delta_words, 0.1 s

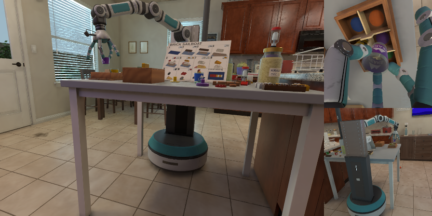R -355 -90 1057, 13 99 -4, -2 5 100, 41, tips 0 -31 147, 90 -29 145, 15 21 146, -18 23 147, -90 -29 145. Base. Camera 888, 1 21 98, 100 -3 0

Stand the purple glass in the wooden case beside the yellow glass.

R right 0 close 15t500509497i500500500m498495498r503490496l500500500 B500500500
